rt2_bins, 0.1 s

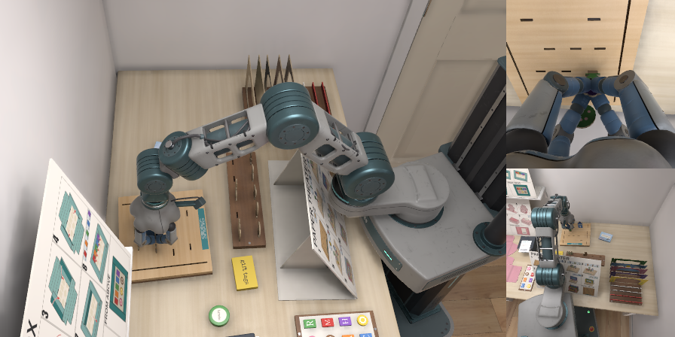R 667 -160 890, 6 -3 -100, 86 50 4, 3, tips 0 -11 157, 11 0 156, 0 11 156, -12 0 157. Base. Camera 776 471 2017, -29 -52 -80, -91 40 7

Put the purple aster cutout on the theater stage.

0 128 128 127 128 128 128 255 128 128 128 128 128 128 128 128 128 128 128 128 128 128 128
